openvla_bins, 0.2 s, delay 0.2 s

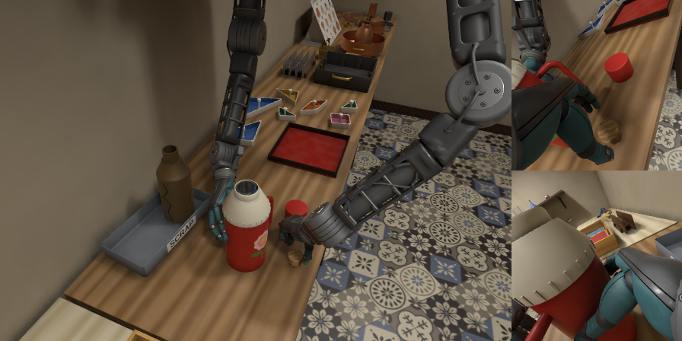R -42 144 926, 61 78 -17, -71 42 -57, 96, tips 15 -14 122, 21 102 125, 5 100 126, -12 96 123. L 106 202 924, -3 78 62, 47 56 -68, 69, tips 15 -4 124, 24 -87 125, 6 -90 125, -10 -40 66. Base. Camera 802, 3 -78 -63

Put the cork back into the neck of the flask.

128 128 128 128 128 128 226 128 128 128 128 128 128 128 128 128 128 128 128 128 134 133 128 128 128 144 128 126 128 128 130 128 128 130 128 128 128 128 128 128 128
